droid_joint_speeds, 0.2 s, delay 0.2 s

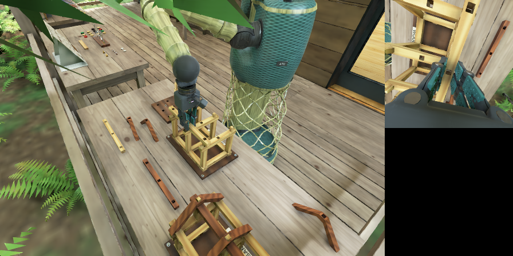R joints 157 63 15 107 -68 -73 -11, 642 -529 198, 0 0 -100, 55 -83 0, 20. Torso joints 592. Base. Camera 1246 -527 743, -72 2 -69, 3 100 0

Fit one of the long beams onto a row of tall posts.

[-0.09, 0.00, -0.03, 0.00, -0.05, 0.11, 0.00, 0.91, 0.000, 0.000, 0.000, 0.00]
